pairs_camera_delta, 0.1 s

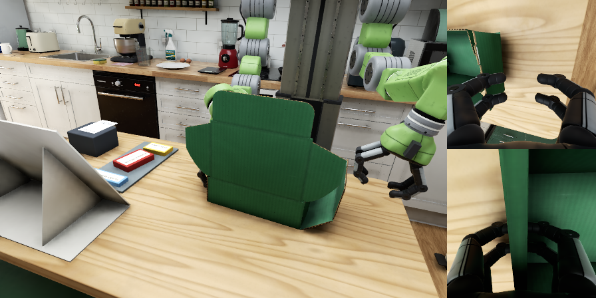R -11 112 794, -3 90 43, 91 20 -36, 4, tips 19 -11 130, 18 9 130, -18 9 130, -18 -11 130. L 334 81 609, -26 81 52, 87 43 -23, 45, tips 19 30 131, 18 -31 131, -18 -31 130, -18 31 131. Base. Camera 1309, 3 -90 -44

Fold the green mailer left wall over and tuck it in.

R: position x=+0 y=+0 z=+0 rotation rx=+0.1 ry=+0.0 rz=+0.0 grip=-4 thumb thumb_x=-1 thumb_y=+15 thumb_z=-11 index index_x=+0 index_y=-25 index_z=-19 middle middle_x=+0 middle_y=-24 middle_z=-18 ring ring_x=+0 ring_y=+26 ring_z=-19 | L: position x=-4 y=+8 z=+7 rotation rx=+0.5 ry=-0.6 rz=+1.1 grip=+1 thumb thumb_x=+0 thumb_y=+0 thumb_z=+0 index index_x=+0 index_y=+0 index_z=+0 middle middle_x=+0 middle_y=+0 middle_z=+0 ring ring_x=+0 ring_y=+1 ring_z=+0 | base forward=+0 left=+0 turn_left=+0.0
